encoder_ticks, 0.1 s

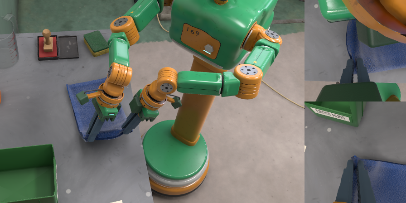R joints 84 4 -63 47 -133 89 69, 553 -96 971, 40 -10 -91, -52 -84 -14, 7. L joints 104 11 -104 74 -82 61 -155, 472 -28 976, 30 -28 -91, -63 -78 3, 7. Torso joints 795. Camera 959 266 1910, -53 -25 -81, -56 82 11
3000,2098,1329,2585,540,3057,2838,7,3235,2168,868,2893,1114,2739,286,7,795

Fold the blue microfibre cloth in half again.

3018,2116,1341,2596,558,3089,2829,5,3257,2147,878,2894,1126,2764,313,1,796
